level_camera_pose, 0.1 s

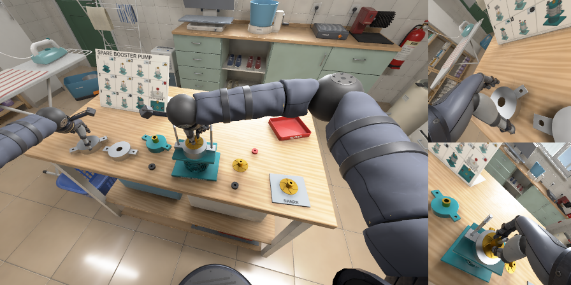R -70 421 405, 0 100 0, 13 0 99, 14, tips 14 30 124, 24 59 126, 6 59 125, -10 40 61, -21 40 55. L -554 535 507, 0 100 0, 53 0 -85, 96, tips 15 12 123, 22 -105 124, 4 -106 125, -13 -107 122, -28 -104 102. Base. Head -6 48. Camera 586, 0 74 67, 100 0 0
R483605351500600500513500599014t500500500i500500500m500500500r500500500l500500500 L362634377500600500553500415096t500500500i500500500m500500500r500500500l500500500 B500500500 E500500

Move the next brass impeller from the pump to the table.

R483597351500600500513500599000t502516495i498490497m500494498r500500498l500500498 L370627375500600500549500413096t500501500
